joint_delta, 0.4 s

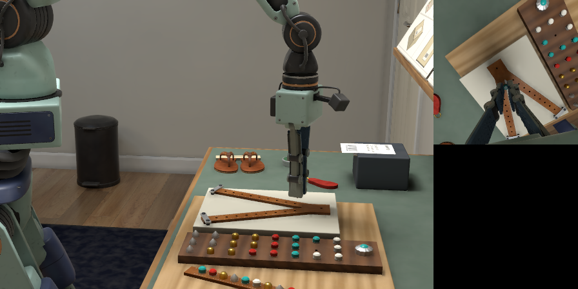R joints 25 45 6 97 -8 38 22, 522 -186 80, 1 -1 -100, -60 -80 0, 11. Torso joints 404. Base. Camera 119 -1340 498, 20 94 -27, 98 -21 0

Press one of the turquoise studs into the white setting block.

R481499496508512493537490 B500500500
